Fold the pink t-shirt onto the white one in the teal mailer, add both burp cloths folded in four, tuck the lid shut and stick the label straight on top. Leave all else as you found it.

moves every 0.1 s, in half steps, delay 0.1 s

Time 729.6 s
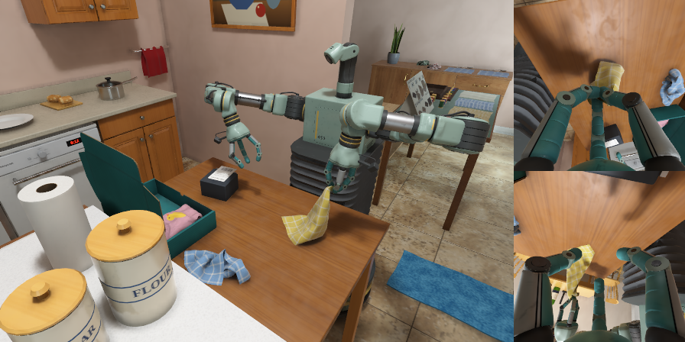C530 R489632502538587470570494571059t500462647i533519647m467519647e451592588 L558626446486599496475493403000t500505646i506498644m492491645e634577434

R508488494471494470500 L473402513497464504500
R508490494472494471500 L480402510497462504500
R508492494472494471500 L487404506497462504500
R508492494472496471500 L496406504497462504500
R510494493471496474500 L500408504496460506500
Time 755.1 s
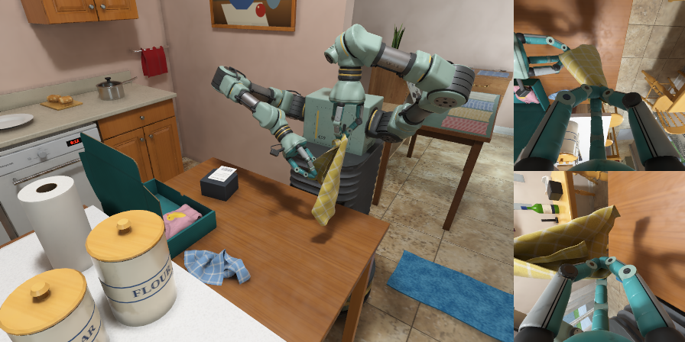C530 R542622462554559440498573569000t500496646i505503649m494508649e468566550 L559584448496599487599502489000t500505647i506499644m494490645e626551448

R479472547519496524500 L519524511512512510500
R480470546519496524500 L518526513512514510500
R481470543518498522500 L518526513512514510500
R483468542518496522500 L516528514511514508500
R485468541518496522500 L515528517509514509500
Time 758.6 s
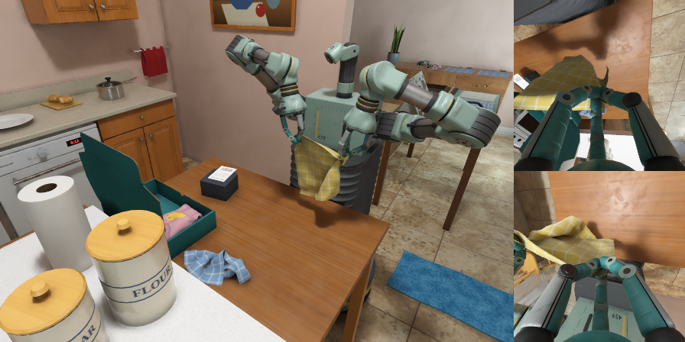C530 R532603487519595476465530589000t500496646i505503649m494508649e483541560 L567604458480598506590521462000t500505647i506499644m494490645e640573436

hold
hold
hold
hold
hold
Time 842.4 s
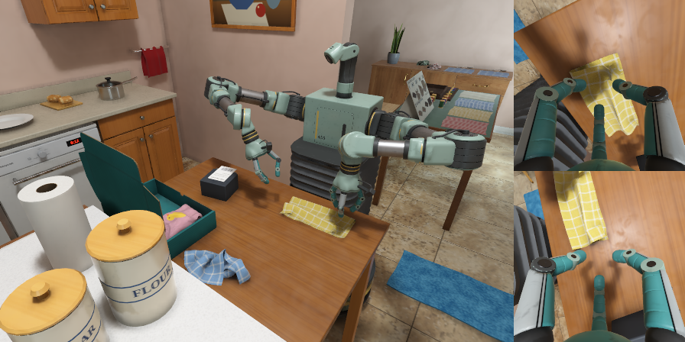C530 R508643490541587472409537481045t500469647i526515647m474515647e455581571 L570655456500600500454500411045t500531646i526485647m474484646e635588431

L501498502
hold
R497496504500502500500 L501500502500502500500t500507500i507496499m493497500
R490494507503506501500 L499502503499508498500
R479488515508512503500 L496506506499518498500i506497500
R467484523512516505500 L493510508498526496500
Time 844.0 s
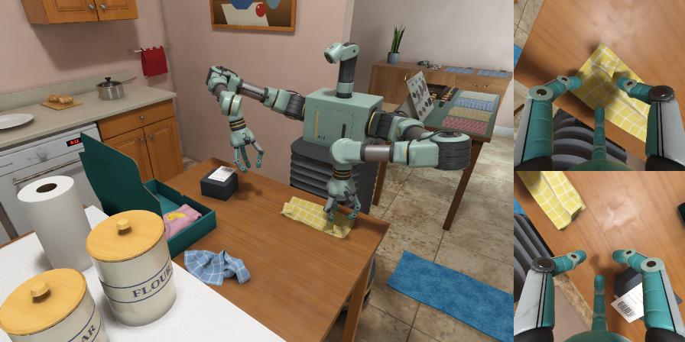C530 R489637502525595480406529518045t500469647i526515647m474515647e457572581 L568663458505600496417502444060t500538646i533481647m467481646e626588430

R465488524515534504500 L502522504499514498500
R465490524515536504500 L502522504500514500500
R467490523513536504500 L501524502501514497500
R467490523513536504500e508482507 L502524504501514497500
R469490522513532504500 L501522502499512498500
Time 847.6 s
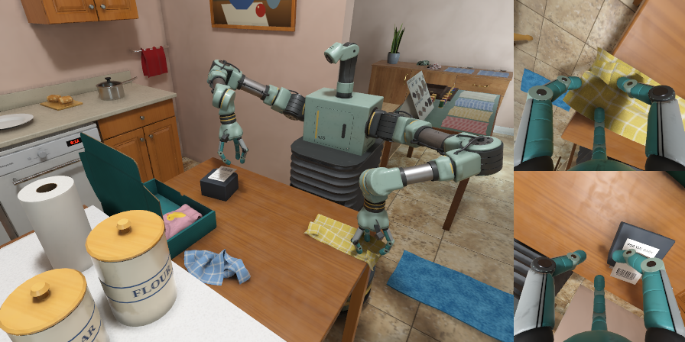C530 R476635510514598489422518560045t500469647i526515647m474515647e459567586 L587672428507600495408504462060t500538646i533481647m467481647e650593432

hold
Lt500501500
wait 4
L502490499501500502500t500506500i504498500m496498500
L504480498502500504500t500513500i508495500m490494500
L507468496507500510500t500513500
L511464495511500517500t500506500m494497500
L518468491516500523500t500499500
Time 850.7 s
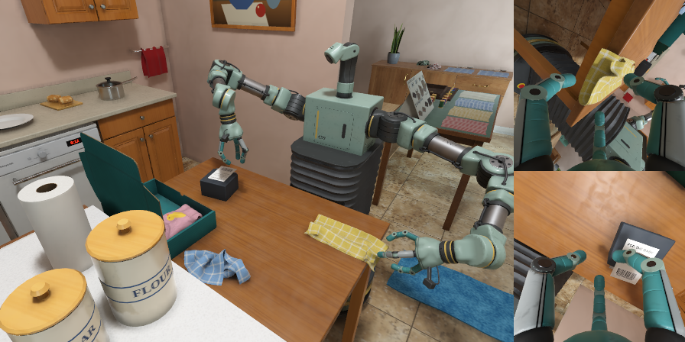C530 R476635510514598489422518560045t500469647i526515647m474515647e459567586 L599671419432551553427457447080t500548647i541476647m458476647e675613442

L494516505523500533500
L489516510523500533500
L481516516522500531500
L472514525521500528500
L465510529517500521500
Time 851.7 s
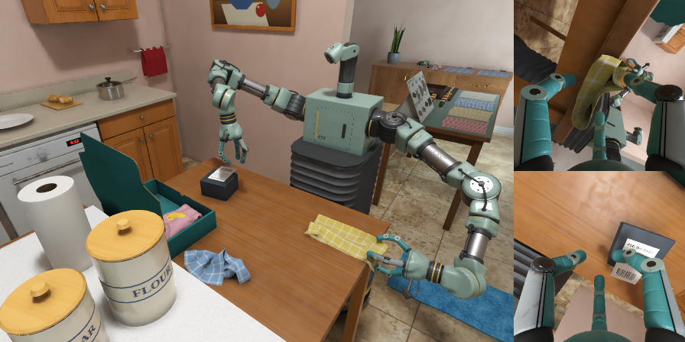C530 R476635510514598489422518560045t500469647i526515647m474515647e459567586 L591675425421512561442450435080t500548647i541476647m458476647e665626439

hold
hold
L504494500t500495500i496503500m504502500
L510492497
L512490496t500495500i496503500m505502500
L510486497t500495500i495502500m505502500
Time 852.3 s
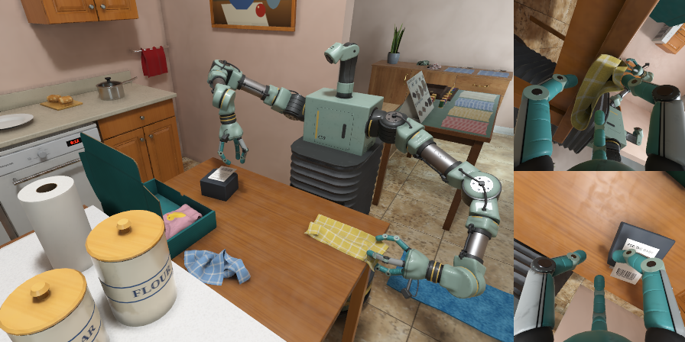C530 R476635510514598489422518560045t500469647i526515647m474515647e459567586 L591675425421512561442450435073t500544647i538478647m461478647e666626439

L506482499t500495500i495502500m504503500
L503478501t500495500i495502500m504503500
L501476502t500495500i495503500m505503500
L501474502t500495500i495503500m505503500
L501472502t500495500i495503500m505503500
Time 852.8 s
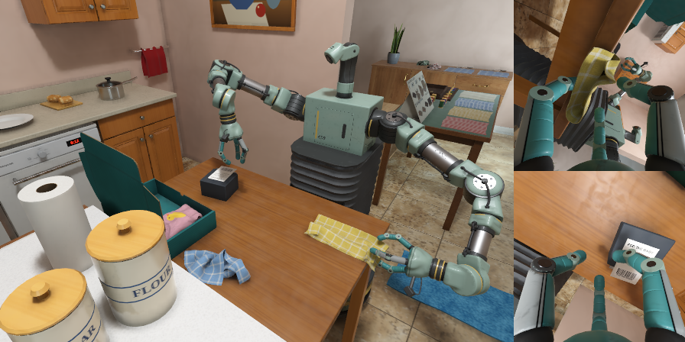C530 R476635510514598489422518560045t500469647i526515647m474515647e459567586 L592672424421512561442450435058t500537647i531481647m467481647e667625439

L501472502t500495500i495503500m505503500
L500474504t500495500i495503500m505503500
L497478504t500495500i495503500m505503500
L498482505t500495500i495503500m505503500
L496484506t500495500i495503500m505503500
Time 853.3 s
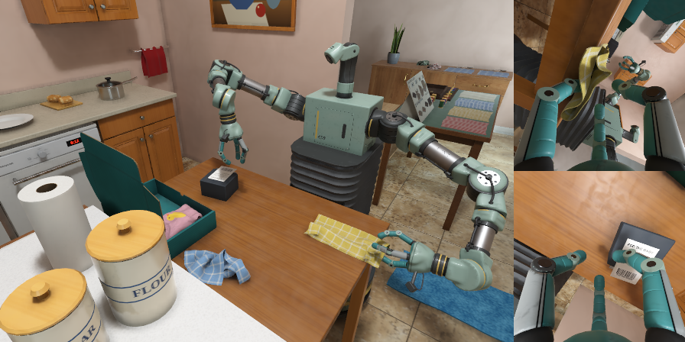C530 R476635510514598489422518560045t500469647i526515647m474515647e459567586 L592667424421512561442450435042t500529647i524486647m475485647e669622440

L496488506t500495500i495503500m505503500
L493490508t500495500i495503500m505503500
L493494508t500495500i495503500m505503500
L493496508t500495500i495503500m505503500
L494498505t500495500i495503500m505503500
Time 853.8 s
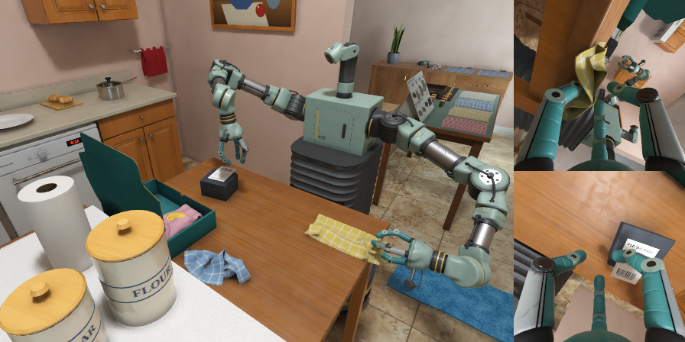C530 R476635510514598489422518560045t500469647i526515647m474515647e459567586 L591666425421512561442450435025t500521647i517490647m482490647e670621440

L494498505t500495500i495503500m505503500
L496500504t500495500i495503500m505503500
Lt500495500i495503500m505503500
Lt500495500i495503500m505503500
L499500503t500495500i494504499m506503499
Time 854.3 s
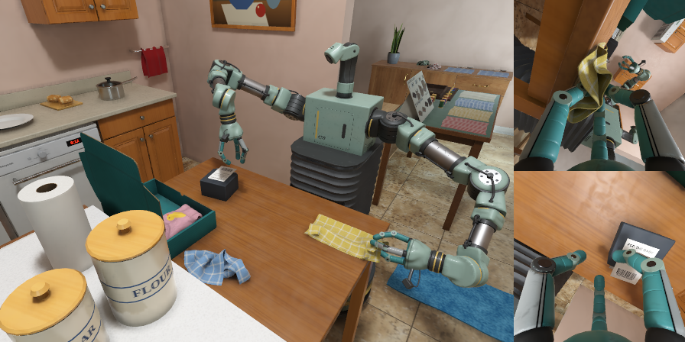C530 R476635510514598489422518560045t500469647i526515647m474515647e459567586 L590666426421512561442450435010t500513647i510494647m489494647e670622440

Lt500495500i494504499m506503499
L499500503t500494500i493504499m506503499
Lt500493499i497502498m507503499
Lt500492499m508503499
L502498504t500496498i493504497m505502497
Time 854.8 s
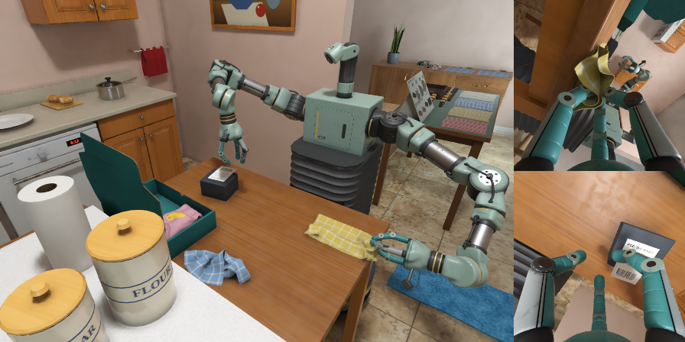C530 R476635510514598489422518560045t500469647i526515647m474515647e459567586 L590667426421512561442450435003t500508648i510495649m491496649e670622440

Lt500486492i478512487m519510487
Lt500476483i464520473m531518473
Lt500468476i457523460m537521463
Lt500469477i458523460
hold
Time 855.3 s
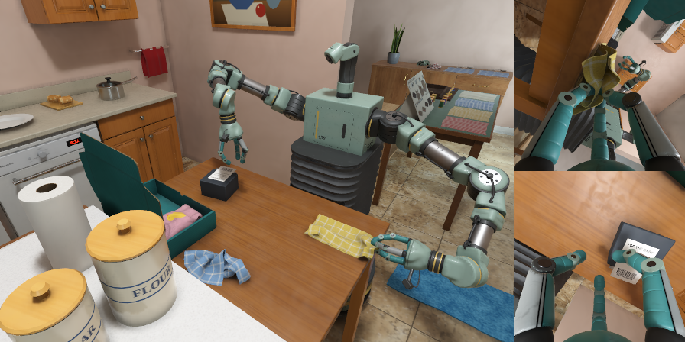C530 R476635510514598489422518560045t500469647i526515647m474515647e459567586 L590667426421513560442450435000t500506647i510496649m495498647e670622440

hold
hold
hold
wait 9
L499494503496500496500
L497492504490500489500
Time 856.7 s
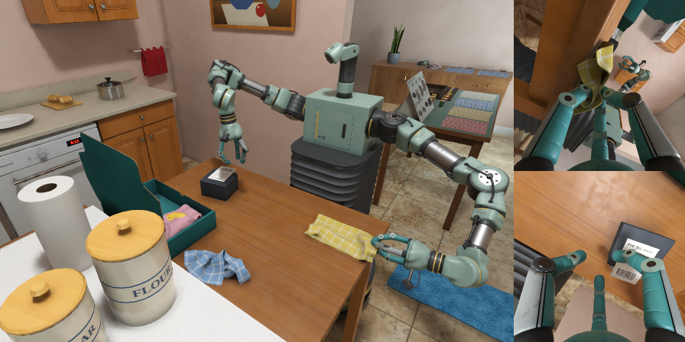C530 R476635510514598489422518560045t500469647i526515647m474515647e459567586 L590667426421512561442450435000t500506647i509495649m494498647e670622440

L496488504484500481500
L494486505480500474500e514458502
L493482508478500469500
L489482510477500467500
L487480511474500466500
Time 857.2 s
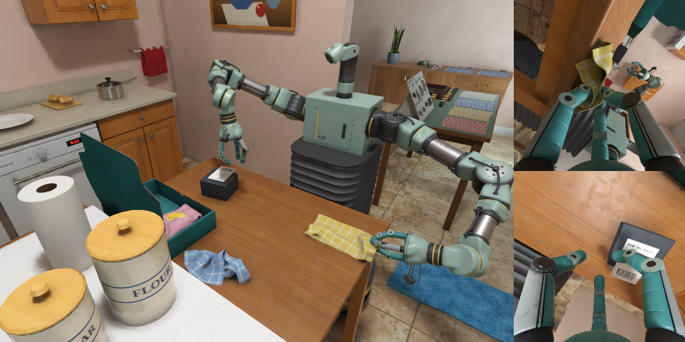C530 R476635510514598489422518560045t500469647i526515647m474515647e459567586 L589666426424528559436452440000t500506647i509495649m494498647e673616441

L486478512474500466500
L482476513474500466500
L479472517475500468500
L476468519475500468500
L473466522475500468500
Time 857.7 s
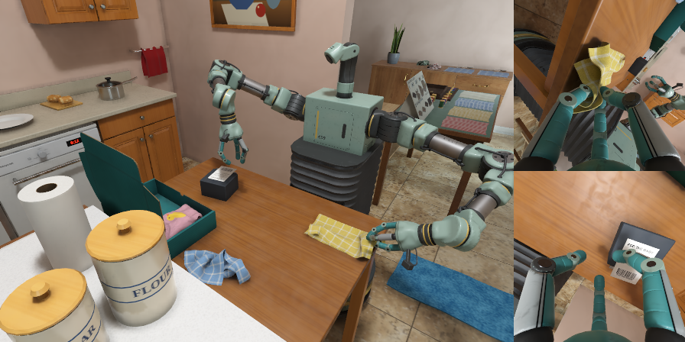C530 R476635510514598489422518560045t500469647i526515647m474515647e459567586 L587663428434555551425459448000t500506647i508495649m494498647e676608442

L470466524475500468500
L468468525475500468500
L466470526475500468500
L468474525474498466500
L469478527474498466500
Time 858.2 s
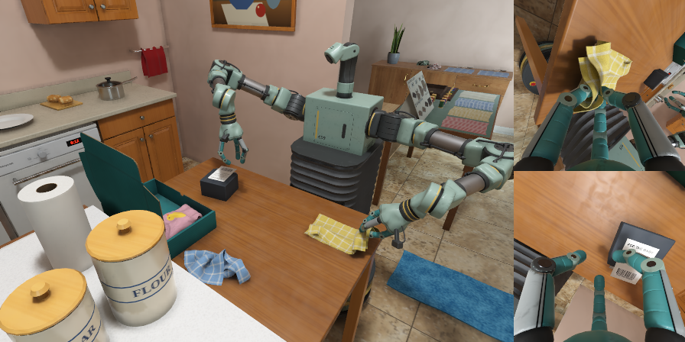C530 R476635510514598489422518560045t500469647i526515647m474515647e459567586 L581657433449577539417468455000t500506647i508495649m494499647e673601441

L469482527474500466500
L471488526475500468500e433444478
L471490523475500468500e427442479
L473492522473500469500
L473492522472500467500
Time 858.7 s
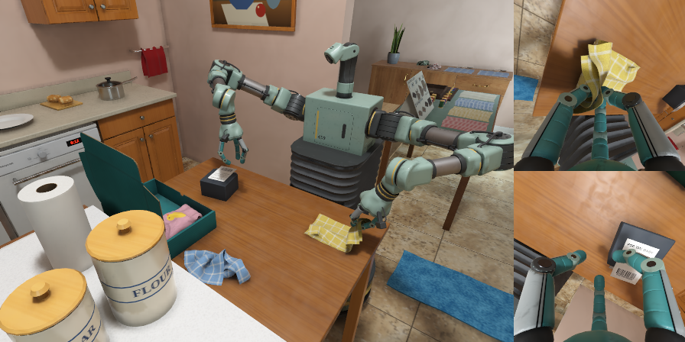C530 R476635510514598489422518560045t500469647i526515647m474515647e459567586 L575655437469592524411481459000t500506647i508495649m494499647e662591437

L472494525474500466500
L472494525474500466500
L470496524475500468500
L471496526475500468500
L469498527475500468500
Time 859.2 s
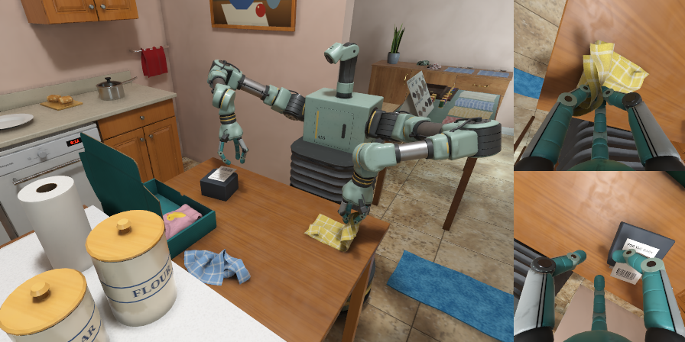C530 R476635510514598489422518560045t500469647i526515647m474515647e459567586 L570654441492599506408495462000t500506647i508495649m494499647e643580434

L467500528474500466500
L463506530475500468500
L462510530475500468500
L467514528479500472500
L476514523483500479500
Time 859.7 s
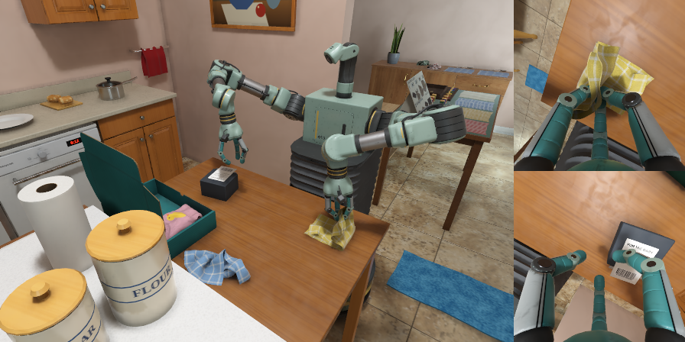C530 R476635511514598489422518560045t500469647i526515647m474515647e459567586 L563655446515598488408509461000t500506647i507494649m494499647e618571436

L485508514489500487500
hold
hold
hold
hold
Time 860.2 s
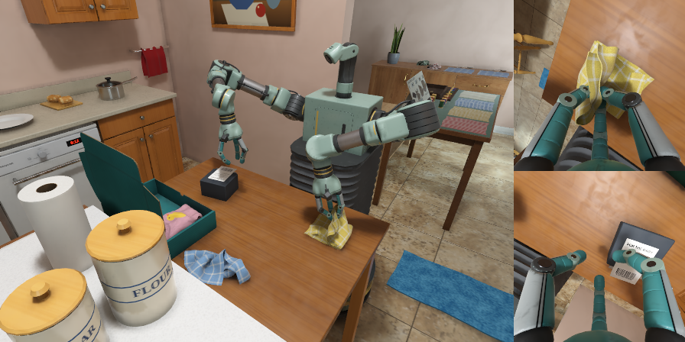C530 R476635511514598489422518560045t500469647i526515647m474515647e459567586 L560657449524595480409515461000t500506647i507494649m494499647e605570439

hold
hold
L503498501
L504498500
hold
hold
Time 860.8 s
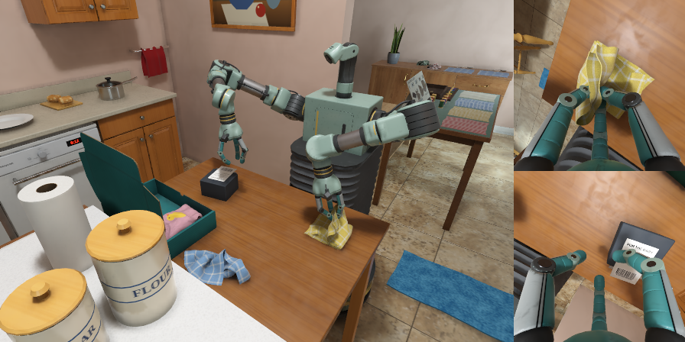C530 R476635511514598489422518560045t500469647i526515647m474515647e459567586 L560657449524595480409515461000t500506647i507494649m494499647e605570439

hold
hold
L499500503497500495500
L495502507492500488500
L488506513486500480500
L483510515480500474500
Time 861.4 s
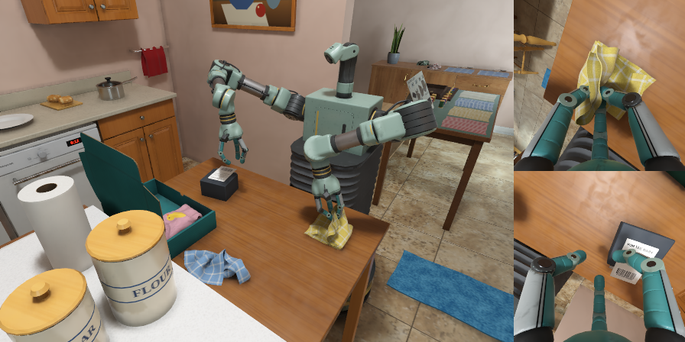C530 R476635511514598489422518560045t500469647i526515647m474515647e459567586 L559657449528594478410518460000t500506647i507494649m494499647e603569440

L480514519476500470500
L479516520475500468500
L479520521474500466500
L479522520474500466500
L479528520474500466500
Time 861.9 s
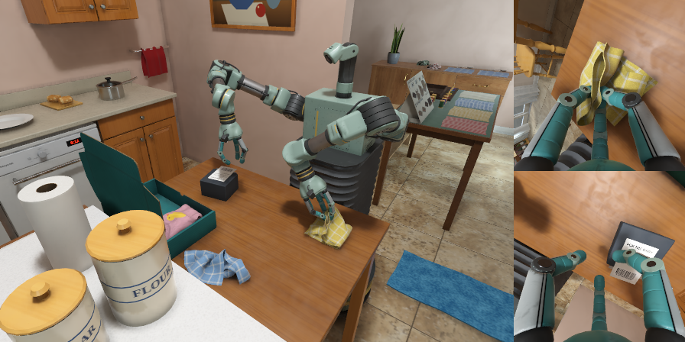C530 R476635511514598489422518560045t500469647i526515647m474515647e459567586 L556661452547580464415530456000t500506647i507494649m494499647e582570450

L479530520475500468500
L482530518478500473500e416552556
L486524516483500479500e439550539
L492514511489500487500e462538523
L498506505
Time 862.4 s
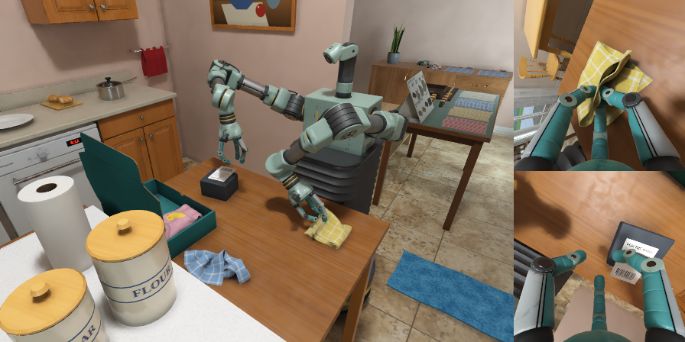C530 R476635511514598489422518560045t500469647i526515647m474515647e459567586 L552666456562563453422539450000t500506647i507494649m494499647e562578462

hold
hold
hold
L504498504
L505500511e503512492
L507500514e501514493
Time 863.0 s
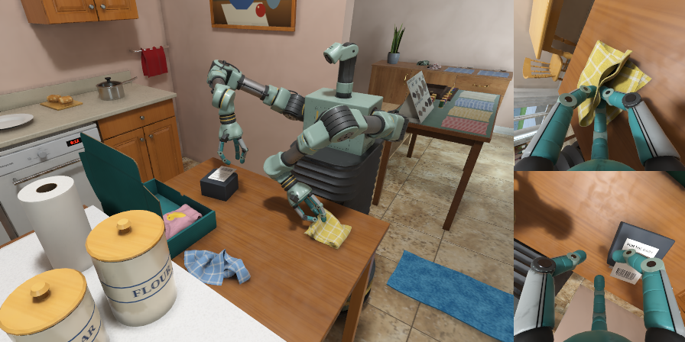C530 R476635511514598489422518560045t500469647i526515647m474515647e459567586 L551667456563561452423539450000t500506647i507494649m494499647e560581464

L507500514e504516489
hold
hold
hold
hold
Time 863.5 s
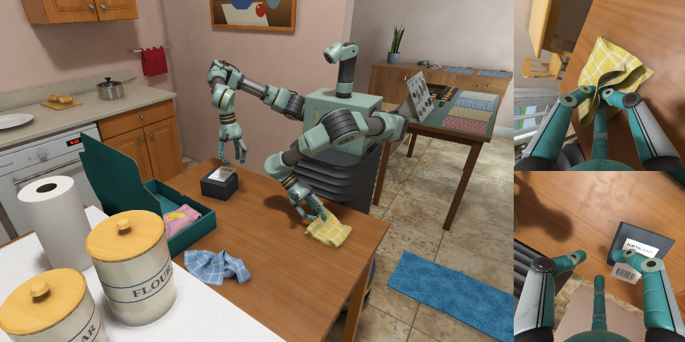C530 R476635511514598489422518560045t500469647i526515647m474515647e459567586 L552667458563561452423539450000t500506647i507494649m494499647e561583462

hold
Lt500471478i462524462m536518466
Lt500485488i476516478m522510481
Lt500512498i503500494m495495496
Lt500527500i522489498m477484500
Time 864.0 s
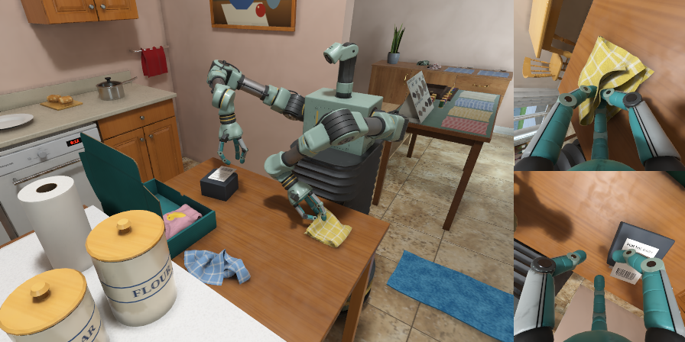C530 R476635511514598489422518560045t500469647i526515647m474515647e459567586 L552667458563561452423539450000t500507646i507494648m493500646e561583462

Lt500526501i525487499m474481501
Lt500521501i523488501m477484502
Lt500508500i510495500m491494500
Li502499500m498499500
hold
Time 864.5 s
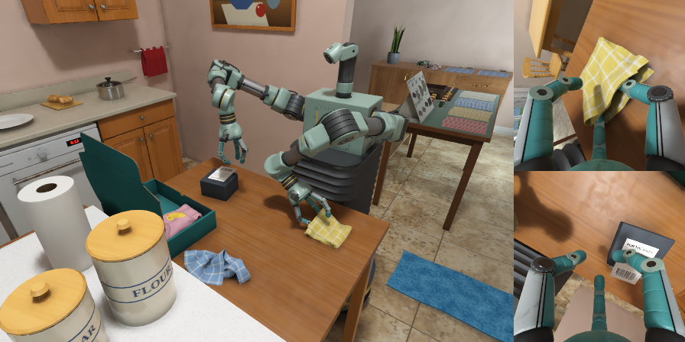C530 R476635511514598489422518560045t500469647i526515647m474515647e459567586 L552667458563561452423539450056t500536646i531482646m469482646e561583462

Lt500496499i496502499m504502499
Lt500491498i490506498m510506498
Lt500488497i487508496m513508496
Lt500492499i491505498m509505498
Li496502500m504502500
Li500500501m500500501
Lt500500501i502499502m498499502
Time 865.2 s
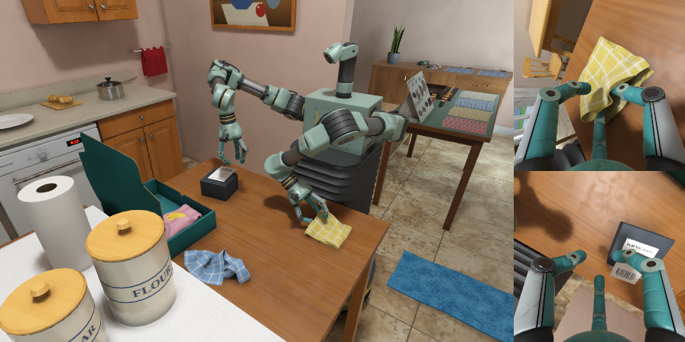C530 R476635511514598489422518560045t500469647i526515647m474515647e459567586 L552667458563561452423539450032t500525645i521488645m479488645e561583462

hold
Lt500501501i502499501m498499501
hold
Li501499501m499499501
Li501499501m499499501
Lm499499501
Li501500500
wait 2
R494496505 L495498507
R486494512 L485496514
R471490523e494516523 L471494526t500501501e477514521
R463488534e489524532 L459492534e473520527
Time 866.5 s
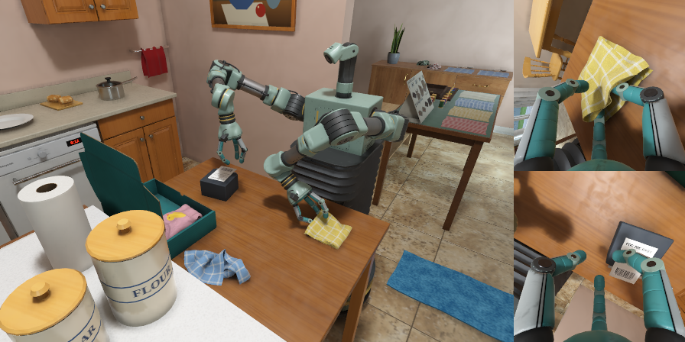C530 R475634511514598489422518560045t500469647i526515647m474515647e459567587 L551667459563561452423539450036t500525646i523487646m477486646e560583463

R459488538 L453492539e469522531
R462488539 L453490539501500502500e471520530
R470488538 L464484531504500509500t500504500i503498500m497498500e491508509
R479488533 L479476520510500515500t500509500i508495500m492496500e513500482
R486488525 L493466508518500522500e539482458
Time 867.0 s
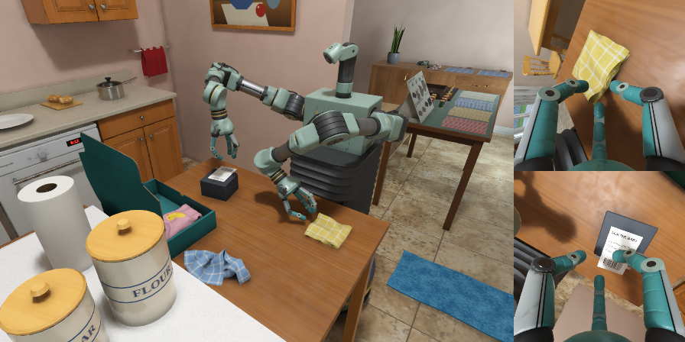C530 R467633518514598489422518560045t500469647i526515647m474515647e458571595 L542665466562562452422539450038t500527647i524487646m477486646e555586468

R489488519e496514515 L500456500521500528500
R492492515e494518510 L505444497522500531500
R495494512e494518505 L507438496521500529500
R498494510e496512500 L507442496519500524500
L504454496514500520500
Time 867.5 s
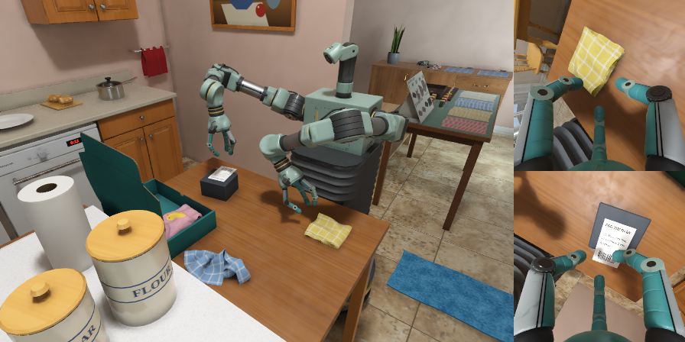C530 R464631523514598489422518560045t500469647i526515647m474515647e457574600 L540657467549578462416531455055t500535647i531482646m469482646e566580458

L505470497
L504484498
hold
hold
hold
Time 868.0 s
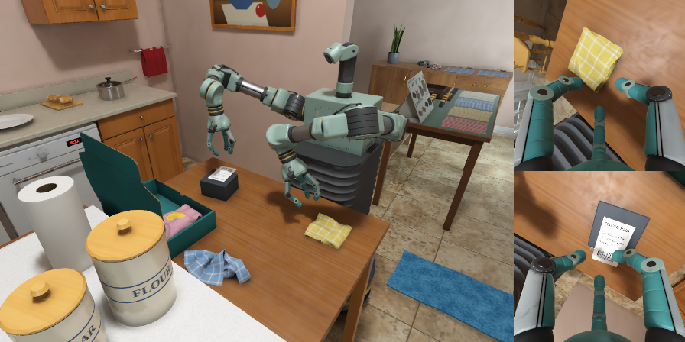C530 R464631523514598489422518560045t500469647i526515647m474515647e457574600 L540651466542585467414526457055t500535647i531482646m469482646e573576453

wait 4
R504496500
hold
hold
L511498495504500503500t500503500i502499500m498499500
L520498486505500506500
L534498474511500513500t500502500
L543500465513500516500
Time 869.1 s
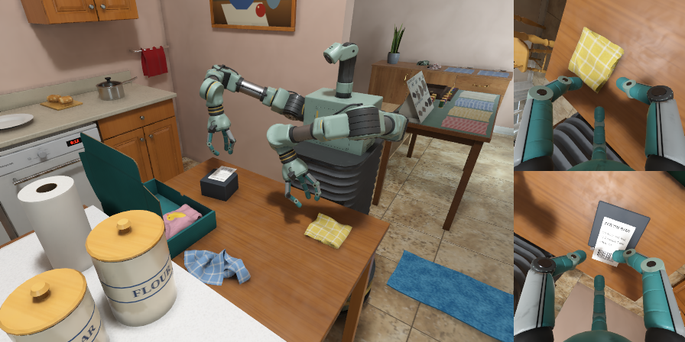C530 R464631523514598489422518560045t500469647i526515647m474515647e457574600 L541651466541585468413526457058t500537647i532481646m468482646e575576452

L552502461514500520500
L553506458514500520500
L553508458515500521500
L551510459515500521500
L552512461515500521500
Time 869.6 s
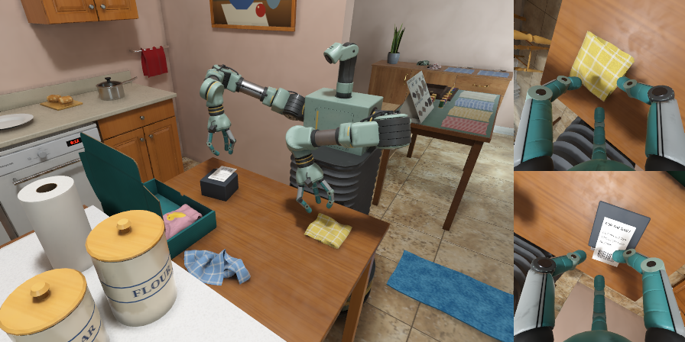C530 R464631523514598489422518560045t500469647i526515647m474515647e457574600 L550653458530593477410519460059t500538647i533481646m467481646e593579440

L553516462515500521500
L551522463515500521500
L548530467514500520500
L541538470513500518500
L535546476513500516500
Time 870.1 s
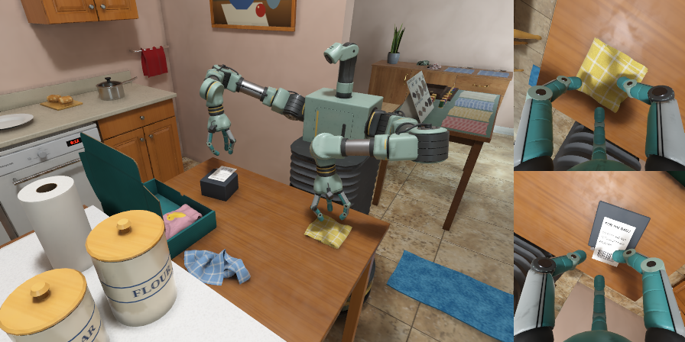C530 R464631523514598489422518560045t500469647i526515647m474515647e457574600 L560657450515598487408509461059t500538647i533481646m467481646e614585432

L525552483510500511500
L517556489505500506500
L509550496
L506540499
L503524501
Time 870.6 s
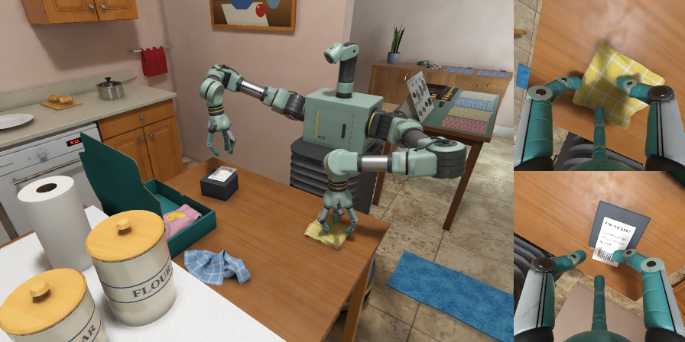C530 R464631523514598489422518560045t500469647i526515647m474515647e457574600 L564668447508599493408505462059t500538647i533481646m467481646e625595429

hold
hold
hold
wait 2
L503502501
L503504501
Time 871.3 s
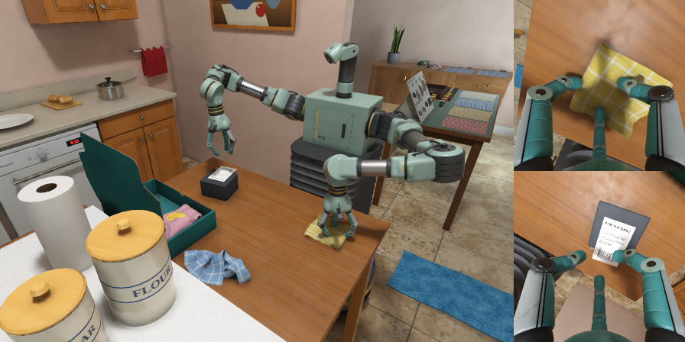C530 R464631523514598489422518560045t500469647i526515647m474515647e457574600 L564671447508599493408505462059t500538647i533481646m467481646e625597429

hold
L503502501
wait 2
R502498499
L505502497m499499500
L513502494
L522500487
